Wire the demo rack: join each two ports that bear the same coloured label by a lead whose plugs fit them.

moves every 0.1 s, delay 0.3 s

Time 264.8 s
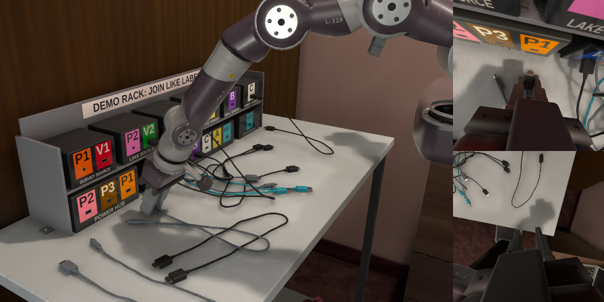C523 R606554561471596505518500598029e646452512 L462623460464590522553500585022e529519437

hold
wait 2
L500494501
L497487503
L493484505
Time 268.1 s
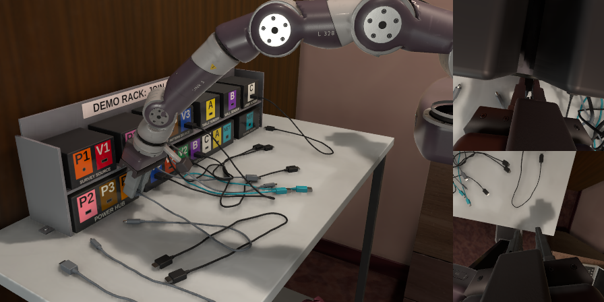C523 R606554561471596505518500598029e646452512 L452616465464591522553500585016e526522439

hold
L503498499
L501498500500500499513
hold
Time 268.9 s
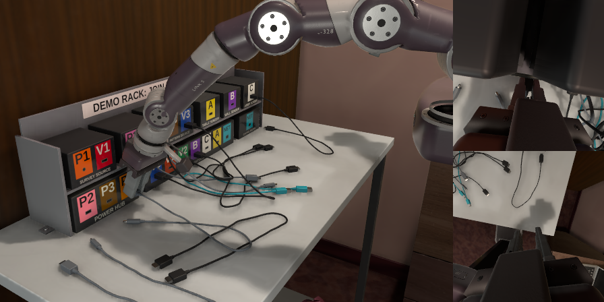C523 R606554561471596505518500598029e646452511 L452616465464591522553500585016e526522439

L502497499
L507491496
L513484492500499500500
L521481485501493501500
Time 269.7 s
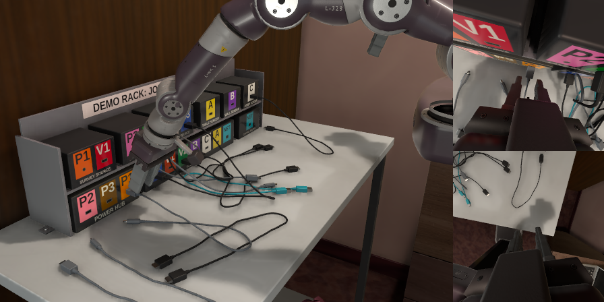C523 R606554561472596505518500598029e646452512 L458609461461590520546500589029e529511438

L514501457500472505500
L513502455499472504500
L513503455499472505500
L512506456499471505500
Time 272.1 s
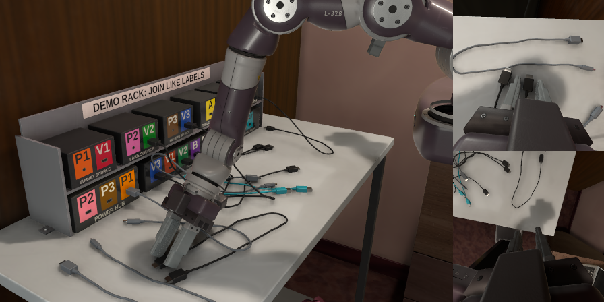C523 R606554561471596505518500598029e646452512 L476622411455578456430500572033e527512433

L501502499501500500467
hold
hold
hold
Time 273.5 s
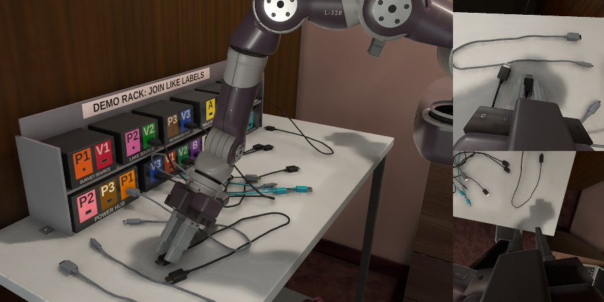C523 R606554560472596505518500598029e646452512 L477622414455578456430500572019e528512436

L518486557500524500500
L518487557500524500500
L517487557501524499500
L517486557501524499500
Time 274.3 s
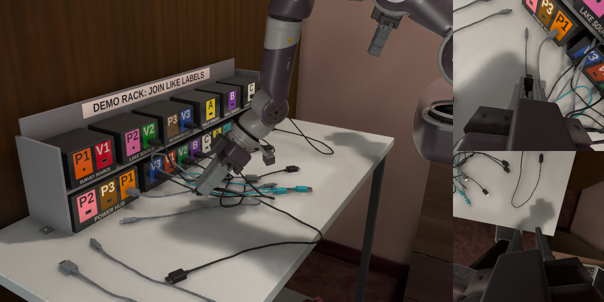C523 R606554561472596505518500598029e646452512 L490611461438578488481500598019e543499460

L469514537501525500500
L467514528501524500500
L475510518501520500500
L484504510501515500500
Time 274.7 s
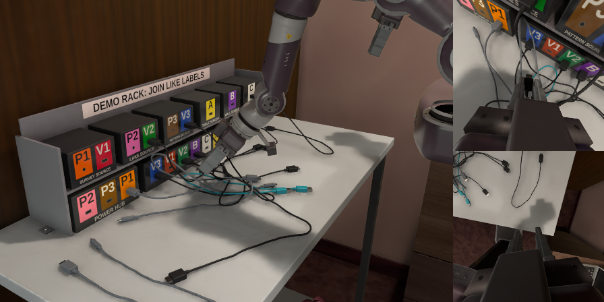C523 R606554561471596505518500598029e646452512 L489611488438578513522501598019e545502464

L492501505500509500500
L496500502
L498499500500501501500
hold
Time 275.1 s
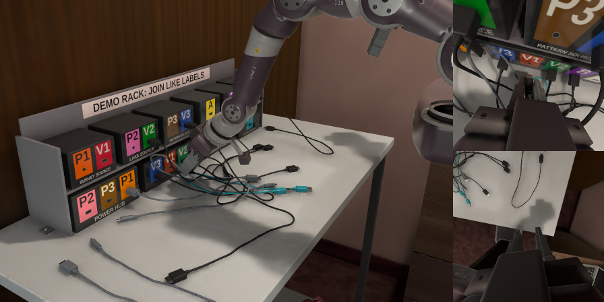C523 R606554561471596505518500598029e646452512 L478616497446578531550500587019e539510461

hold
hold
hold
hold
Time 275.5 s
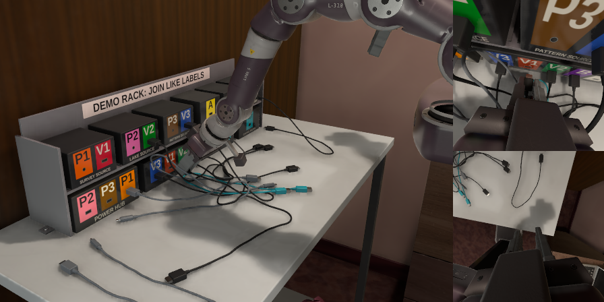C523 R606554561471596505518500598029e646452512 L477616498446578533552500585019e538511460

hold
hold
hold
hold
hold
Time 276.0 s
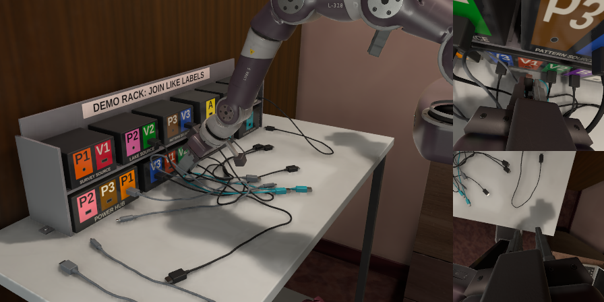C523 R606554561471596505518500598029e646452512 L477616497446578533552500585019e538511460

hold
L495497499501500500500
L491495500
L491497501
L494499502
L495500502
L495500503
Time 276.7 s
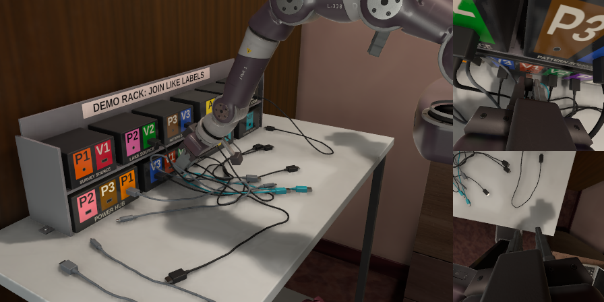C523 R606554561471596505518500598029e646452512 L474615498446577533552500585019e538512459

L494500503
L492499504
L489499506501500501500
L487499508502500502500
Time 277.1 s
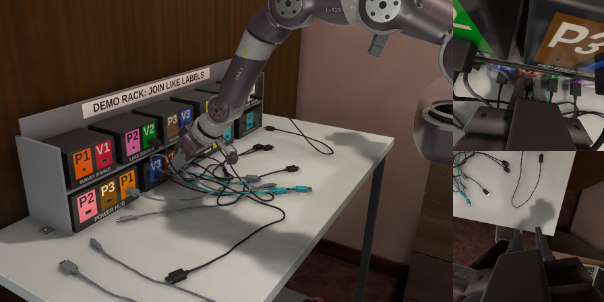C523 R606554561471596505518500598029e646452512 L472616499446578533552500585019e537513459

L488499507
L489499506
L495499503501500502500
L500499499500500501500
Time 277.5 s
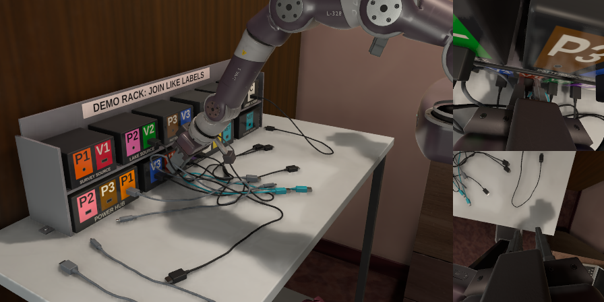C523 R607553560471596506518500598029e646452512 L471616499447578533553499585019e536515460

L501499499
L501499499
hold
hold
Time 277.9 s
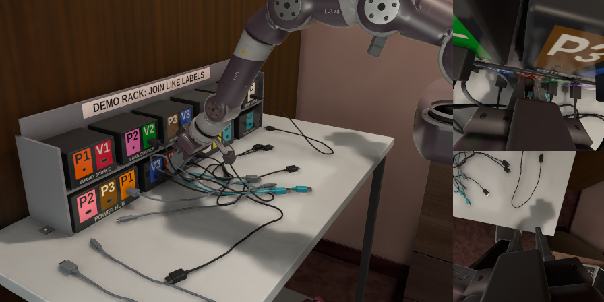C523 R606554561472596505518500598029e646452512 L471616499447578533553500585019e537514460

L501499499500500500513
hold
hold
hold
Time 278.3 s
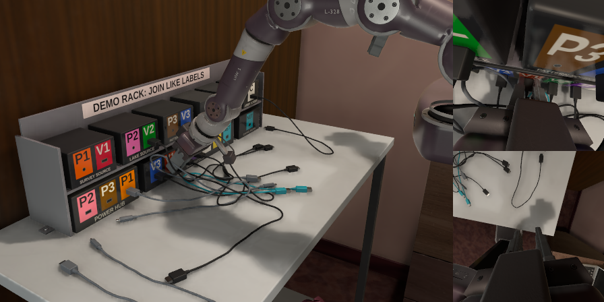C523 R606554561471596505518500598029e646452512 L471616499447578533553500585019e537514460

L502499499
L510498494498501498500
L520496488495503495500
L533494480491506493500
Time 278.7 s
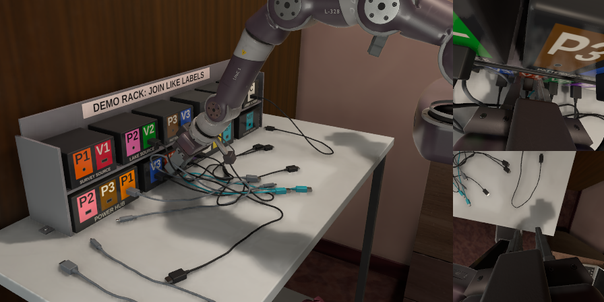C523 R606554561471596505518500598029e646452512 L471616499447578533553500585032e537514459

L543491473487508491491
L541478473488509491500
L533467477490508493500
Re500501501 L518465484494506497500e508461492
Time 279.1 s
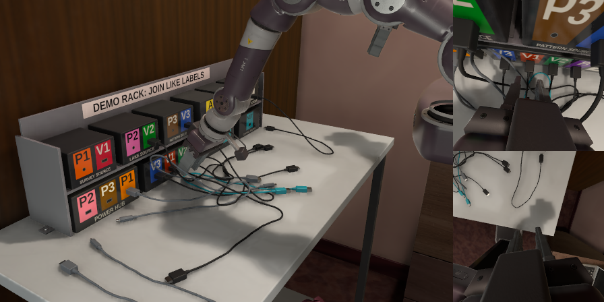C523 R606554561472596505518500598029e646452512 L479614494453583530557503582032e539507458

L505468491497505499500
L500476494498503500500
L500487497
L501495499500501500500
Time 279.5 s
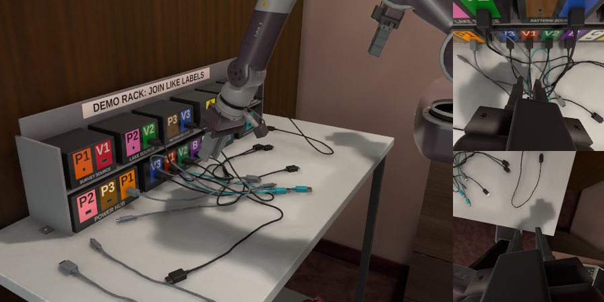C523 R606554561471596505518500598029e646452512 L493600485464591522567509574023e544490455

hold
hold
L499489496500500501500
L497480492
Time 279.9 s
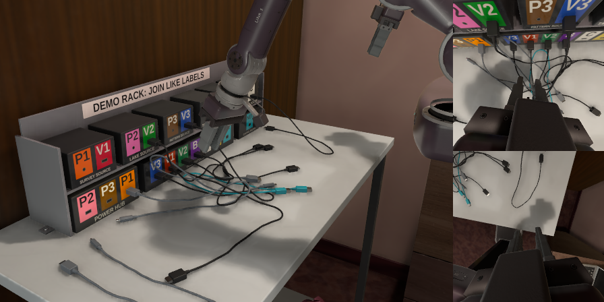C523 R606554561472596505518500598029e646452512 L493596484464591521569511572023e545484453

L495481488500500499500
L494486485
L492488484501501498500
L490487481502502498500
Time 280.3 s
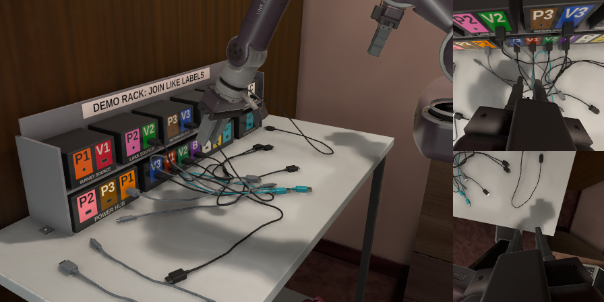C523 R606554561471596505518500598029e646452512 L492590481462590520568512572023e547481452

L488487474501502498500
L482491462500502497500
L478498452500502496500
L476507450500502496500
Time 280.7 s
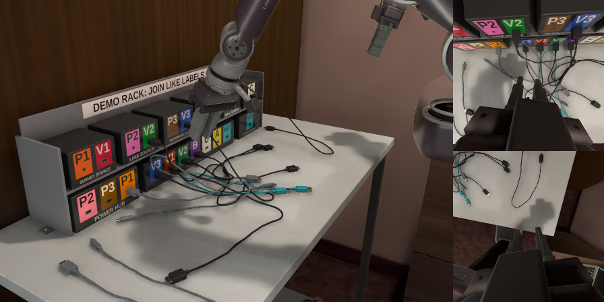C523 R606554561471596505518500598029e646452512 L488586475465591521569510572023e547477446

L478517454499502496500
L482531462499502496500
L488539472499502496500
L494537484500502497500
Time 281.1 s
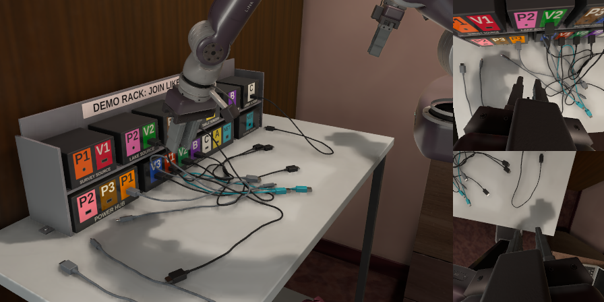C523 R606554561471596505518500598029e646452512 L478586453472593523572505569023e541479433

L498527493500501498500
L500513498
hold
hold
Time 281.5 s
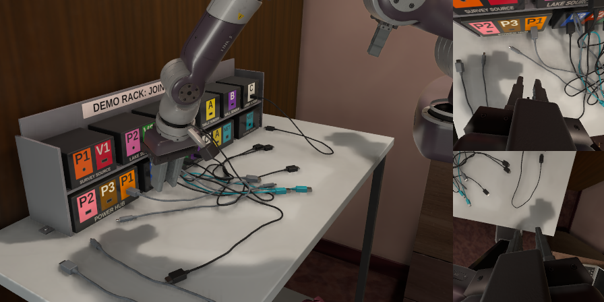C523 R606554560471596505518500598029e646452512 L473602443479595523574500567023e532493426

hold
hold
hold
L502499501
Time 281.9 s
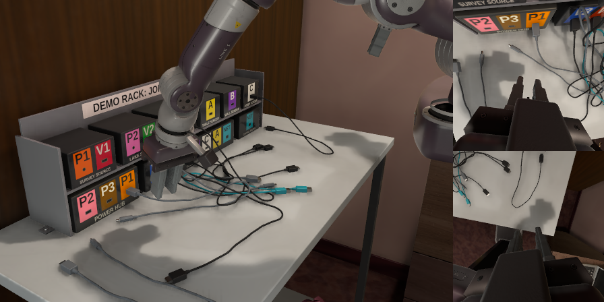C523 R606554561471596505518500598029e646452512 L473604443479595523574500567023e530496426

hold
hold
hold
B500503500
B500513500
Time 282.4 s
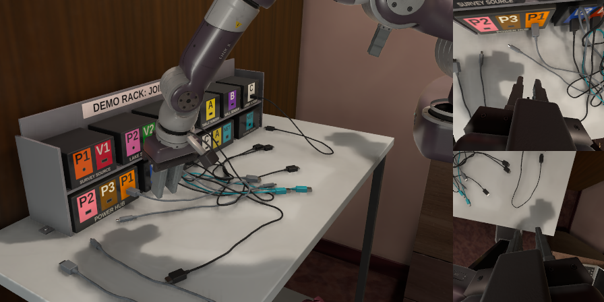C523 R606554561472596505518500598029e646452512 L473604443479595523574500567023e530496426

B499528500
B498542500
B498549500
B499550500
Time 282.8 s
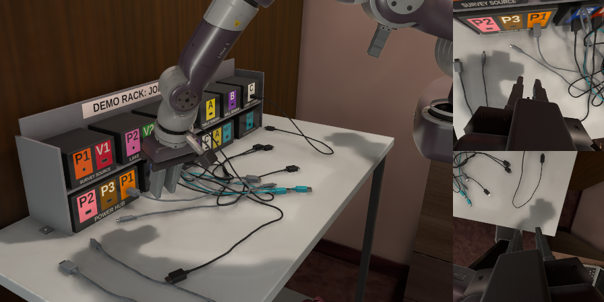C523 R605554560471596505518500598029e645452510 L473603442479595522574501567023e529496424

B499544500
B499532500
B499516500
hold
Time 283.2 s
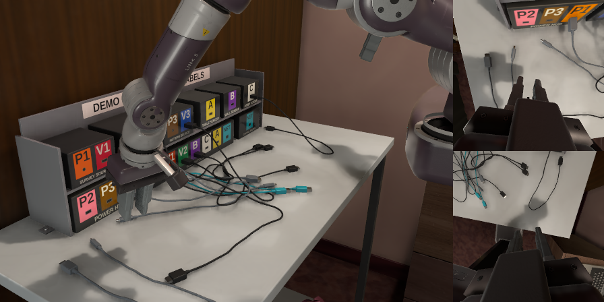C523 R593553537472596506518499598029e635452492 L460604420479595523574500567023e519496406

hold
hold
hold
hold
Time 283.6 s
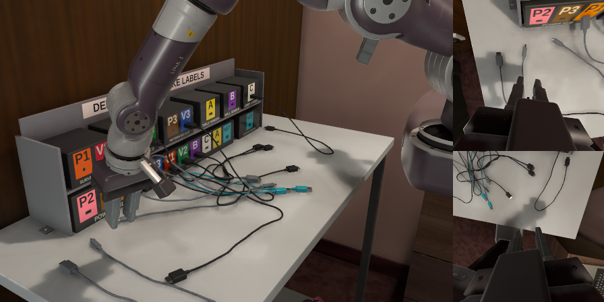C523 R591554533471596505518500598029e630452485 L458604416479595523574500567023e515495399

hold
hold
hold
hold
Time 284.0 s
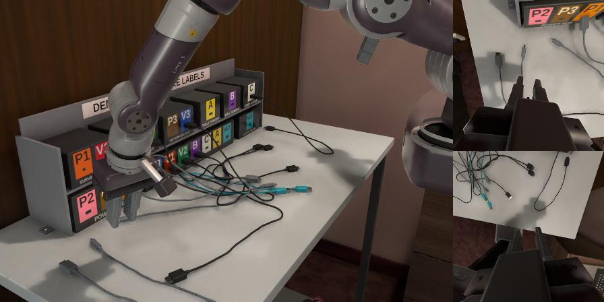C523 R591554533472596506518500598029e631452484 L458604415479595523574500567023e515496399

L492502506501500501500
L481508512503500502500
L468517520505500504500
L461524525505500505500
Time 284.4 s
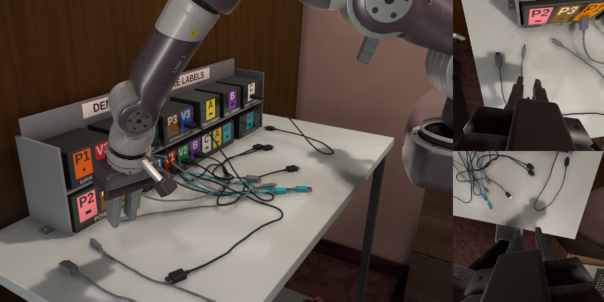C523 R591554533471596505518500598029e631452484 L458604416479595523574501567023e515496399

L471521520505500504500
L485513511504500504500
L493505504
L498501502
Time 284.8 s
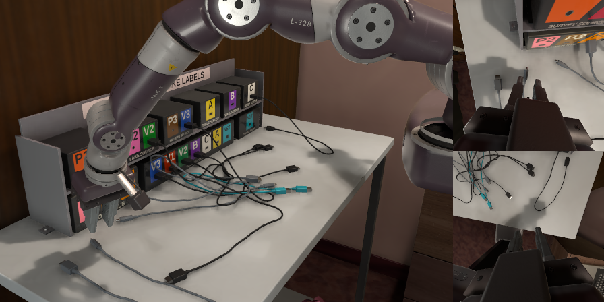C523 R591554533471596505518500598029e631452484 L445611423475593528575500567023e510510402

L500500501501500501500
hold
hold
hold
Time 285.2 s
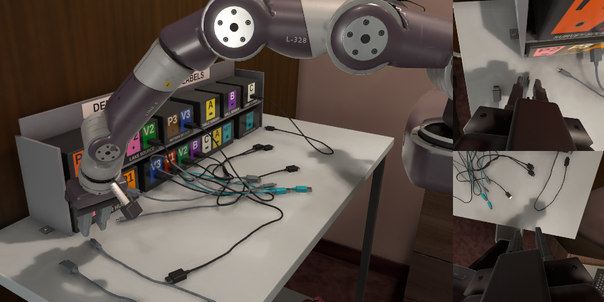C523 R591554533471596505518500598029e631452484 L441615426472591531575500567023e509517402

L504505496500499500500
L507511493
L506513495
L502513498
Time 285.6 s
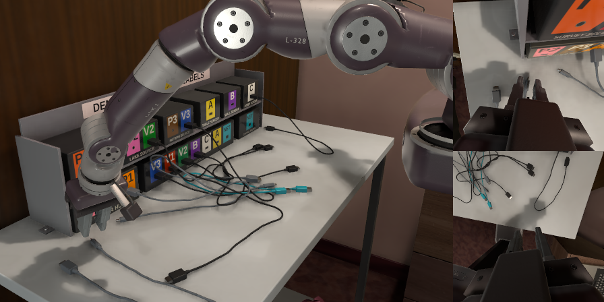C523 R591554533472596505518500598029e631452484 L440616427472591532575500567023e509518402

L501510500
L501506500
L501502500
hold
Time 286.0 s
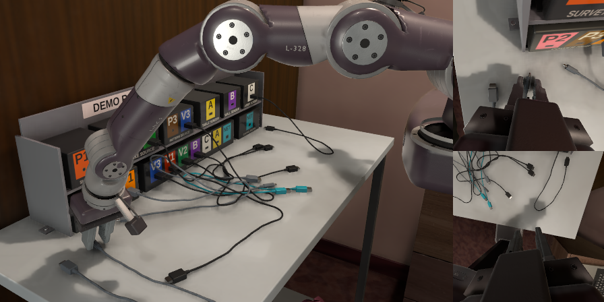C523 R591554533471596505518500598029e631452484 L442622425472591532574500567023e508521401

hold
L501501500500500500477
hold
L502501500
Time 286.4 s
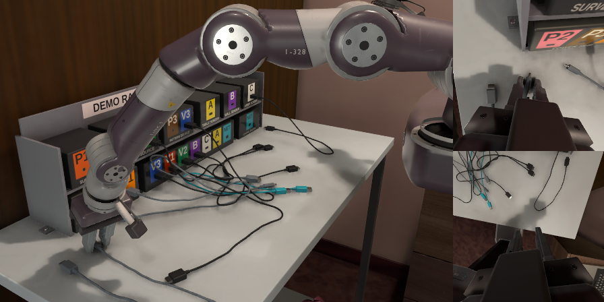C523 R591554533471596505518500598029e631452484 L442623425472591531574500567023e508523401

hold
hold
hold
hold
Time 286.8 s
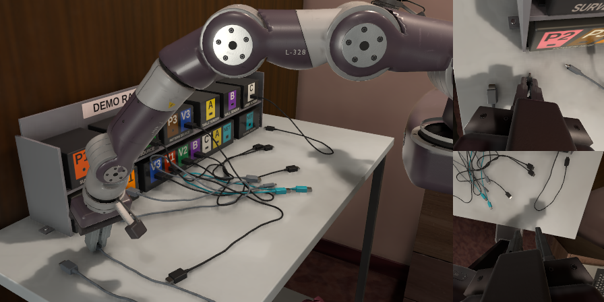C523 R591554533471596505518500598029e631452484 L442623425471590531574500567010e508523401

hold
L502492500
L503481501
L502460502500498500500
L504444503500497500500
L506437505500496499500
L509439510500495499500
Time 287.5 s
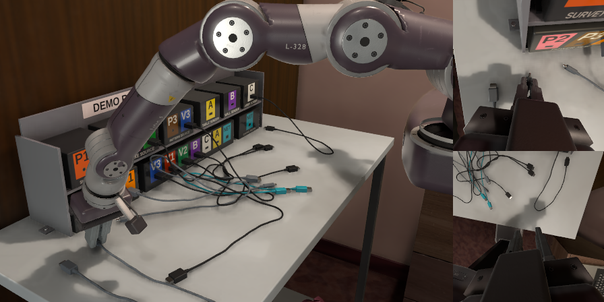C523 R591554533472596505518500598029e631452484 L442621425471591531574500567010e509519401

L517450523500494499500
L525463536500494499500
L532480545500495500500
L535494549500495500500
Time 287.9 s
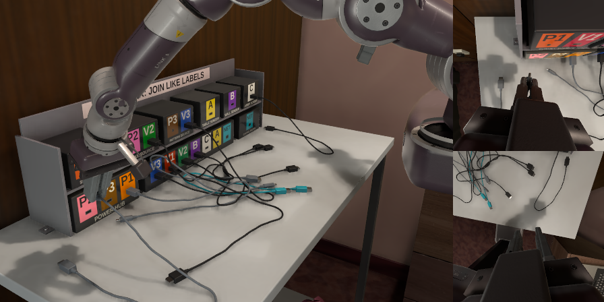C523 R591554533472596505518500598029e631452484 L444594427469590530569500572010e515497403

L535502551500494499500
L532506551500494499500
L519509546500495500500
L505512540501494500500
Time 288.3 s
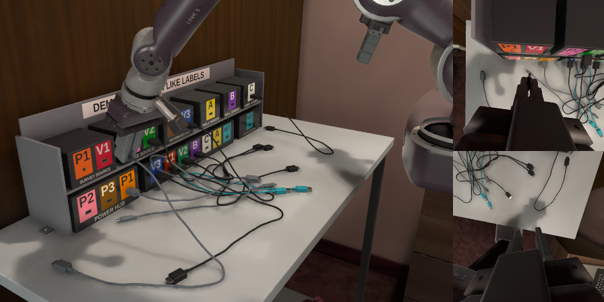C523 R591554533472596505518500598029e631452484 L457585446467590526563500578010e524485414

L494511527501495500500
L490508514500496500500
L492504505
L497501501
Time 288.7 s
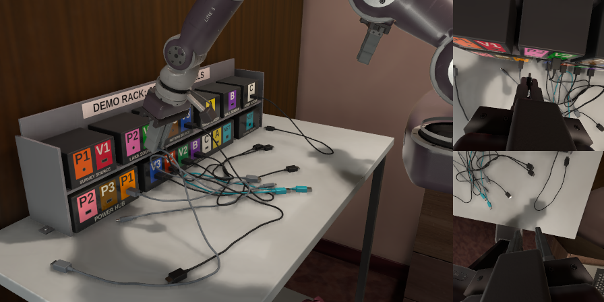C523 R591554533471596505518500598029e631452484 L465589467465591523555500583010e528489428

hold
hold
hold
hold
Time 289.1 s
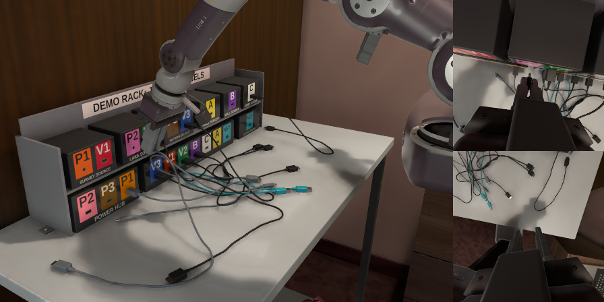C523 R591554533471596505518500598029e631452484 L461592471464591522552500585010e527494431

hold
hold
L500499498
hold
L501499498
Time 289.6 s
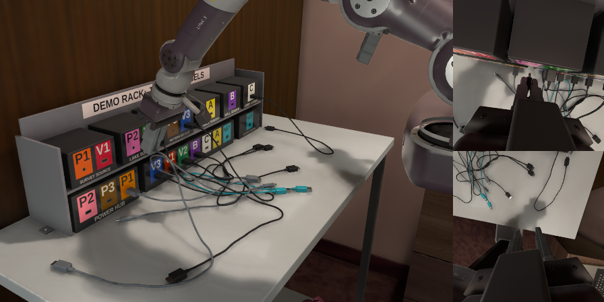C523 R591554533471596505518500598029e631452484 L461592471464591522552500585010e527494431

hold
hold
hold
hold
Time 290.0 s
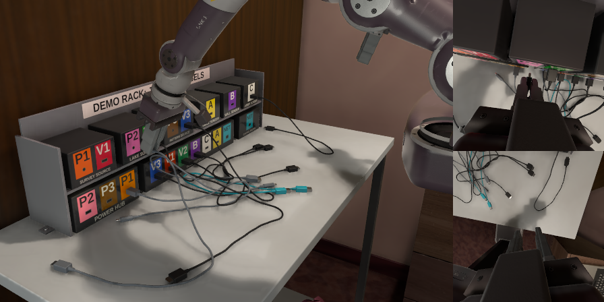C523 R591554533471596505518500598029e631452484 L461592471464591522553500585010e526494431

hold
L495498499501500500500
L490498499
L491500500
L494501501
L495501502
L495501503
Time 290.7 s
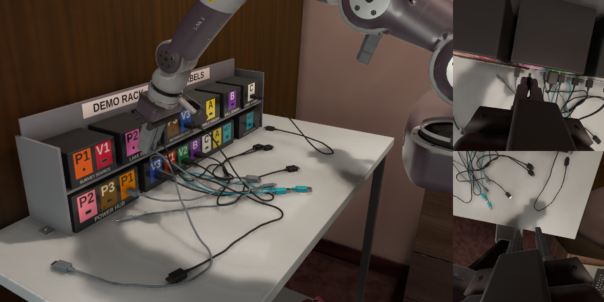C523 R591554533471596505518500598029e631452484 L459592471464591522553500585010e525495430

L495500504500500501500
L492498505
L489497506501500502500
L487497507502500503500
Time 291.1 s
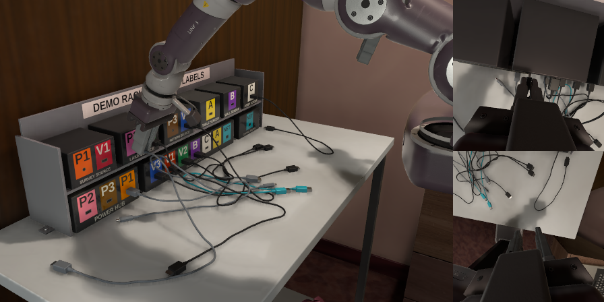C523 R591554533471596505518500598029e631452484 L456593471464591522552500585010e524498431

L490497506
L490497505
L496497502501500502500
L501497499501500501500
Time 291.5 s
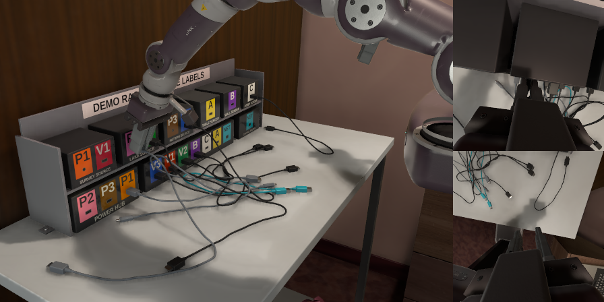C523 R592554533471596505518500598029e631452484 L455593473465591522553500585010e523501431

L502497498
hold
hold
hold
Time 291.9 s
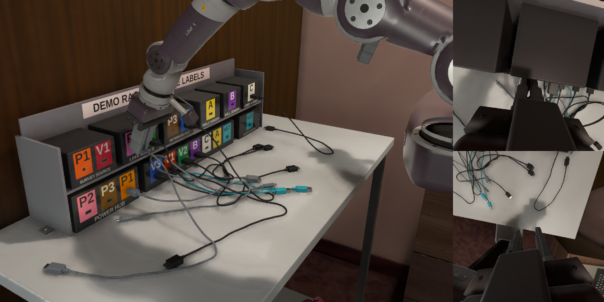C523 R591554533472596505518500598029e631452484 L455593473464591522553500585010e524499431

hold
hold
hold
hold
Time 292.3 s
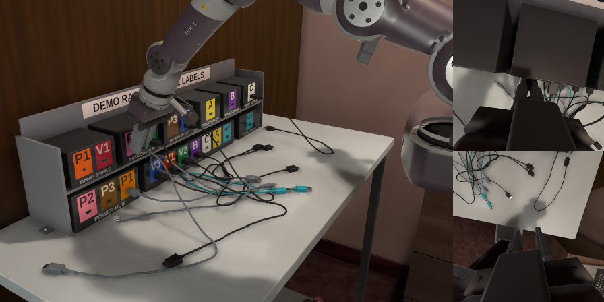C523 R591554533471596505518500598029e631452484 L455593473464590523553500585010e524499431

L500498500
L498498501500500500514
hold
hold
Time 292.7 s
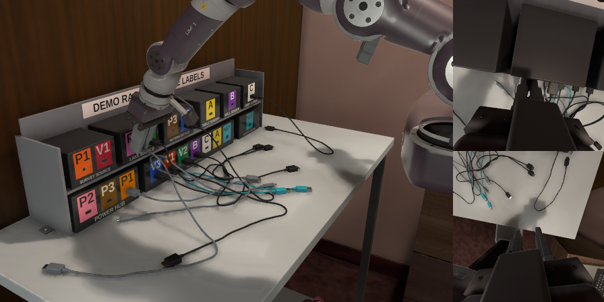C523 R591554533472596505518500598029e631452484 L455593473464590523553500585010e524499431

hold
L499498499
L505490495
L513482489
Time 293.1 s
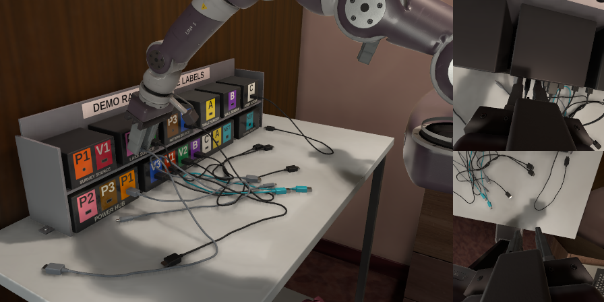C523 R591554533471596505518500598029e631452484 L455593473465591522553500585024e523500431

L523480476500498500500
L524481465500497500505
L506487456500496500500
L484495450499495499500
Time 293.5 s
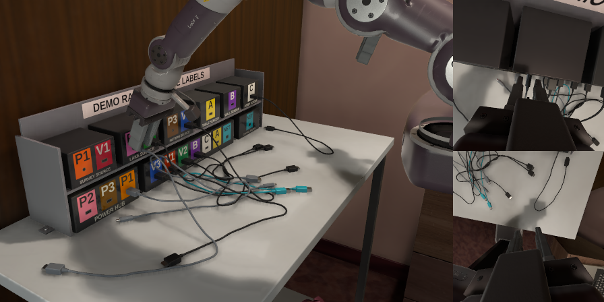C523 R591554534472596505518500598029e631452484 L457589471464590523553500585024e526494430

L471500449499495499500
L467500451500494500500
L468499451500494500500
L469498451500495500500
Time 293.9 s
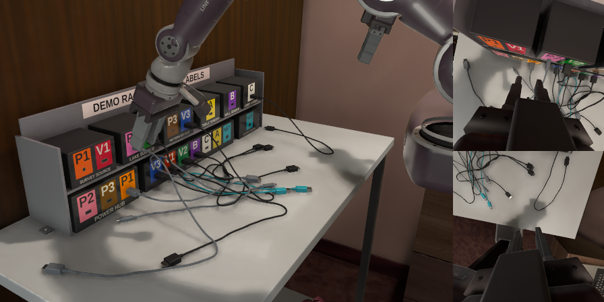C523 R591554533471596505518500598029e631452484 L459583453462590520547500588029e527484420

L469499452500495501500
L468503453499494501500
L470513456499494500500
L473525461500494500500
